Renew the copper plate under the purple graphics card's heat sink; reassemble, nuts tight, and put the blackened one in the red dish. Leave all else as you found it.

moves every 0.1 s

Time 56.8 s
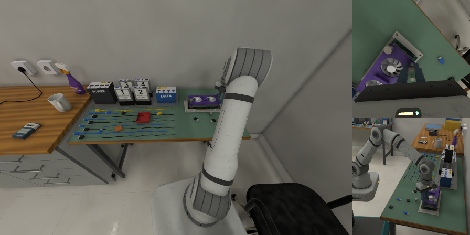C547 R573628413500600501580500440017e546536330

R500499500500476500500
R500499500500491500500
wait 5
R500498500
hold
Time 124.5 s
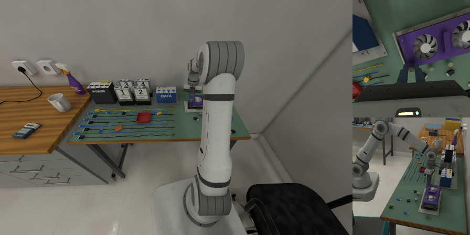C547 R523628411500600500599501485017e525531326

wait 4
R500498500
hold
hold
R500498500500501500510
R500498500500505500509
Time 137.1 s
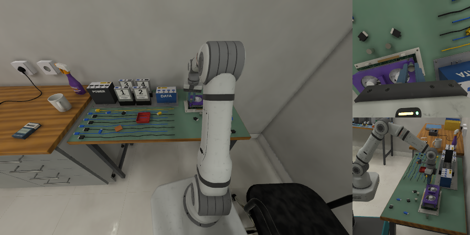C547 R523627411500600501400499504017e525531326

R500499500500445500500
R500499500500445499500
R500499500501445499500
R500499500501445500500
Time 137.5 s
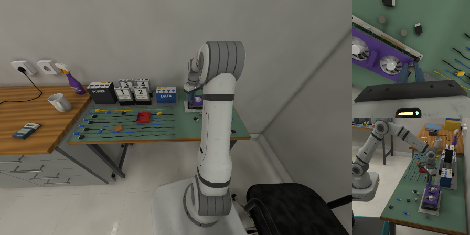C547 R522627411500600501426500432017e525531326

R500499500500445500500
R500499500500445499500
R500499500500445499500
R500499500500445500500
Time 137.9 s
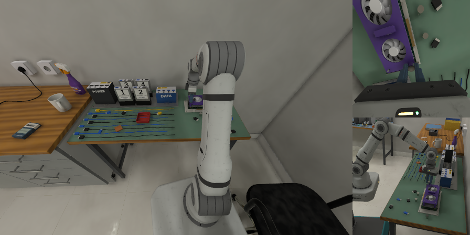C547 R522627411500600500495500400017e525531326

R500499500500445500500
R500499500501445500500
R500499500501445500500
R500499500500445500500
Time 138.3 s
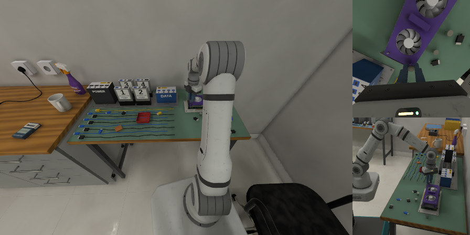C547 R523627411500600501567501426017e525531326

R500499500500446500500
R500499500501451500500
R500499500501459500500
R500499500500475500500
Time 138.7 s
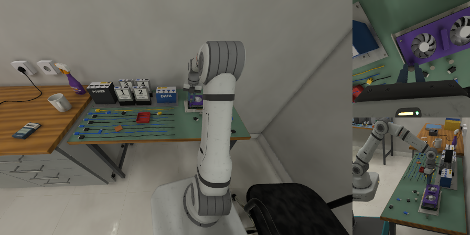C547 R523627411500600501598500481017e525531326

hold
hold
hold
R500499500500501500510
R500499500500505500509
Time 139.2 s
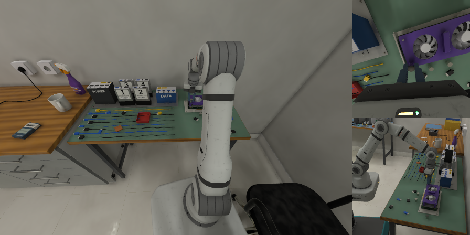C547 R523627411500600500599500484017e525531326

R500499500500518500500
R500500500500532500500
R500500500500544500500
R500500500500550500500
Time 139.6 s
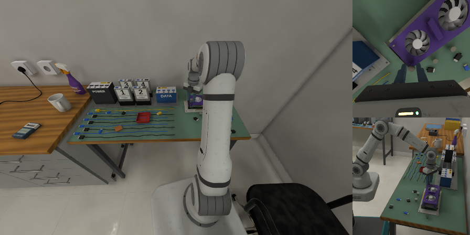C547 R523627411500600501579501439026e525531326

R500500499500554500500
R500500499500555500500
R500500500500555500500
R500500500500555500500
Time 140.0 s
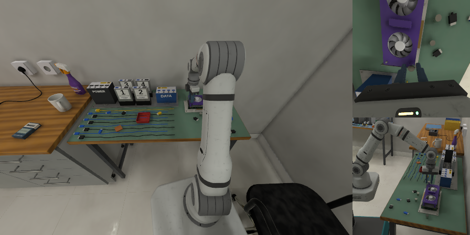C547 R523627411500600501514501401026e525531326

R500500500500555500500
R500500500500555500500
R500499500500555501500
R500500500500555501500
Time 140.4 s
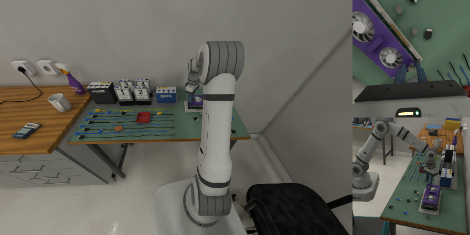C547 R523627411499600501440500420026e525531326

R500500500500555500500
R500500500500555500500
R500499500500555500500
R500499499500555500500
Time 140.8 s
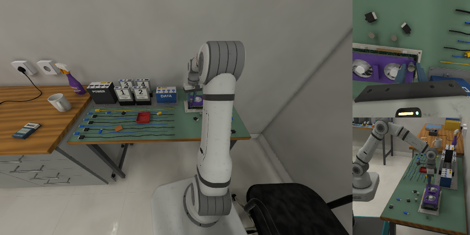C547 R523627411500600501401500486026e525531326

R500500500500555500500
R500500500500555501500
R500500500500555501500
R500500500500555500500
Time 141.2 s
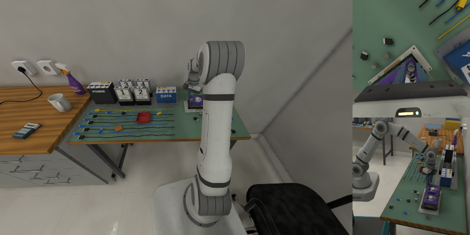C547 R522627411500600501420499560026e525531326

R500500500500555500500
R500500500500555500500
R500499499500555501500
R500499500500555500500
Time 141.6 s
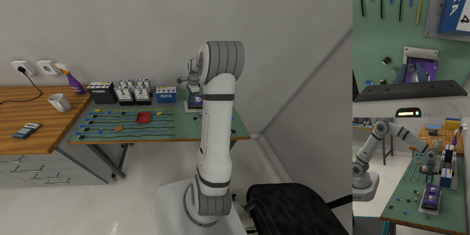C547 R522627411499600501486499599026e525531326

R500500500500555500500
R500500500500553500500
R500500499500548500500
R500499500500541500500
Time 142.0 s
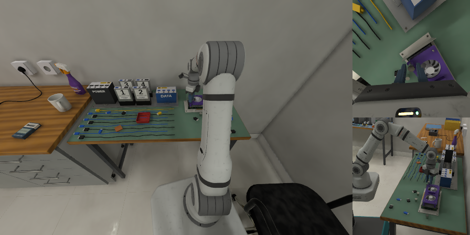C547 R522627411500600500554500584026e525531326

R500500500500525500500
hold
hold
hold
R500499500500499500474
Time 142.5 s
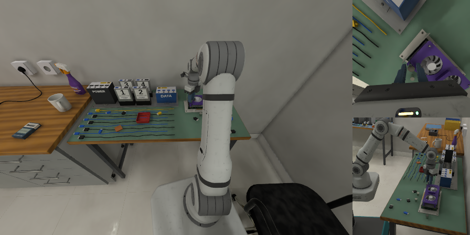C547 R522627411500600500566500575026e525531326

R500499500500495500500
R500500500501483500500
R500500500501469500500
R500500500500456500500
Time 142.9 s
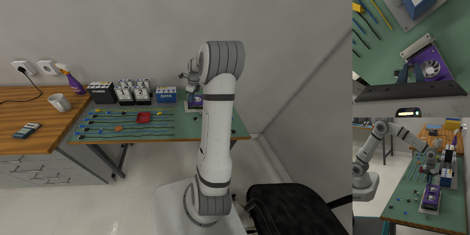C547 R522627411500600501540499592017e525531326

R500500500500449500500
R500500500500446500500
R500500500500445499500
R500500500500445499500
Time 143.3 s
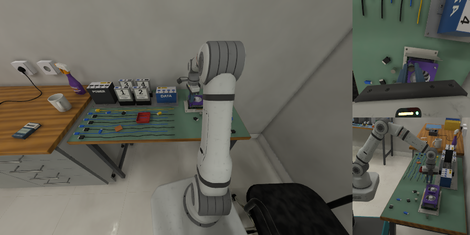C547 R522627411500600501465499594017e525531326

R500500500500445500500
R500500500500445500500
R500500500500445500500
R500500500500445500500
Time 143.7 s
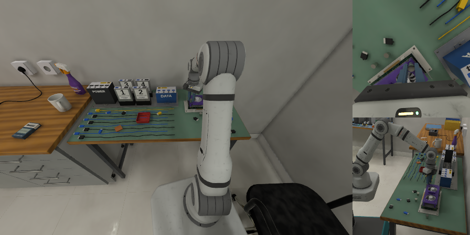C547 R522627411499600501409499542017e525531326

R500500500500445499500
R500500500500445499500
R500500500500445500500
R500500500500445500500
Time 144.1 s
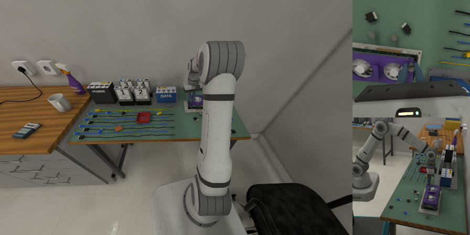C547 R523627411499600500406500466017e525531326

R500500500500445500500
R500500500500445500500
R500500500501445500500
R500500500501445500500
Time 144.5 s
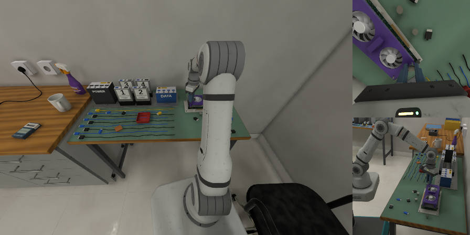C547 R523627411499600501458500409017e525531326

R500500500500445499500
R500500500500445499500
R500500500500445500500
R500499500500445500500
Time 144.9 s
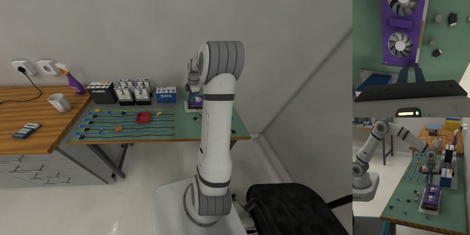C547 R523627411500600500534500406017e525531326

R500498500500445500500
R500498500500445500500
R500498500500446500500
R500498500501451500500
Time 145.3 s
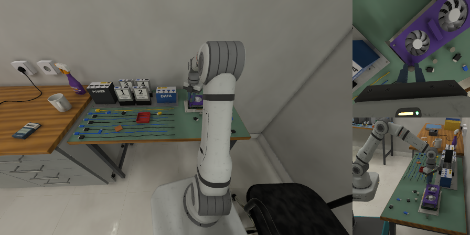C547 R523626411500600500590500456017e525531326

R500498499501459500500
R500499499500475500500
hold
hold
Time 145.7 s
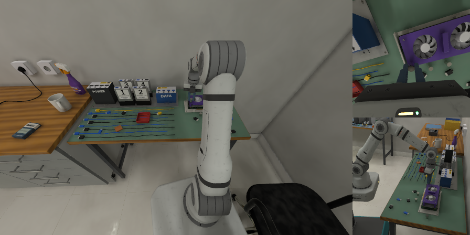C547 R523626411500600501599500485017e525531325

hold
R500488499500510500500
R499479495500521500500
R497480478500532500500
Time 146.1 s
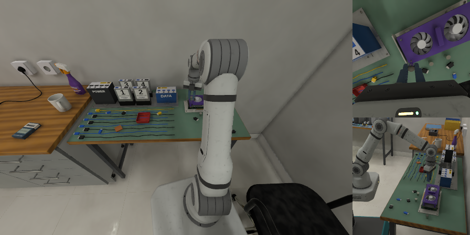C547 R522621410500600501594501466017e525529323

R495492461500540500500
R495506456500547500500
R495520461500550500500
R497536473499551501500
